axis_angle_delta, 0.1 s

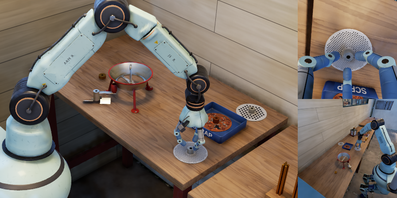R 381 -308 48, -1 0 -100, 25 97 -1, 34, tips 0 -25 147, 22 13 146, -22 13 146. Base. Camera -658 -1165 1102, 58 60 -55, 73 -68 2

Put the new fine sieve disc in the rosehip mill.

position: 0.3 0.3 -1.8; rotation: -0.35 -0.94 -0.06 0.1; gripper: 3.4; thumb: 0.0 0.0 0.0; index: 0.0 0.0 0.0; middle: 0.0 0.0 0.0
